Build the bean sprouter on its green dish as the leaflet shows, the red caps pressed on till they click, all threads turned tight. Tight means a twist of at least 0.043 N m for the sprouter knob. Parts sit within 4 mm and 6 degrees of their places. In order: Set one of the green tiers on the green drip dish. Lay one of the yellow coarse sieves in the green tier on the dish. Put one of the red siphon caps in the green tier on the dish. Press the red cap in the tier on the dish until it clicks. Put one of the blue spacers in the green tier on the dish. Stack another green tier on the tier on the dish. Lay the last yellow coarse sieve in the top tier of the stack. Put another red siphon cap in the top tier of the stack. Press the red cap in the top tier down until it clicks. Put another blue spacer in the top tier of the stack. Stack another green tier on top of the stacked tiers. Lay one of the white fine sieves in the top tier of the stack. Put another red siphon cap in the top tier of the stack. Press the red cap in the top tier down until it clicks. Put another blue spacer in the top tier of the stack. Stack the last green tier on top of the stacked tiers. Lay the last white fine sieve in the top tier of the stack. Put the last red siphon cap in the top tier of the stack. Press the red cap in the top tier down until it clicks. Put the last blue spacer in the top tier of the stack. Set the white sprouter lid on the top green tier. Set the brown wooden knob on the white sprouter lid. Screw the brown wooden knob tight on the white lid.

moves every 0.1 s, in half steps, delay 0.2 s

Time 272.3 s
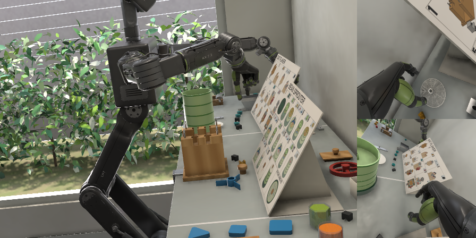C515 R549593659500600500556500583029t515516624i515578625m506543574r490540566l479539560e472554602 L617619810500600500416500555067t515493625i524413625m507410625r490460566l479461560e523569832

L492528501t500498500i500505500m500511500
L493526502t500498500i500504500m500505500
L495526504m500500499
L497524500t500493499i500505499m500501499r500500498l500500498
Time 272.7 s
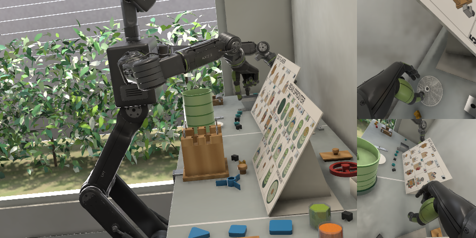C515 R549593659500600500556500583029t515516624i515578625m506543574r490540566l479539560e472554602 L616625810500600500416500555039t515480625i524426626m507425625r490460566l479461560e522572833

L496524499t500498500i500502500m500502500r500500499l500500499
L496522499t500493499i499504500m500505500r500500499l500500499
L497520500t500501500i500498500m500501501r500500501l501500501
L497520500i500498500
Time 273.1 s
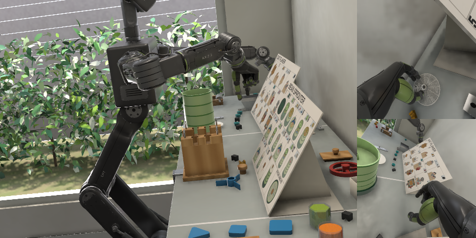C515 R549593659500600500556500583029t515516624i515578625m506543574r490540566l479539560e472554602 L616631810500600500416500555033t515477624i524430625m506427625r490460565l478461559e522575832

L497518500
L498516499
L497514500t500501500
L497512500
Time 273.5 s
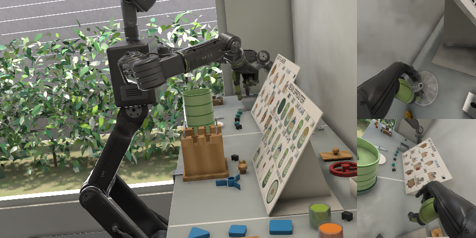C515 R549593659500600500556500583029t515516624i515578625m506543574r490540566l479539560e472554602 L615636811500600500416500555033t515477624i524429625m507429626r490460566l479461560e522577831

L497508500
L497506500
L499504502
hold
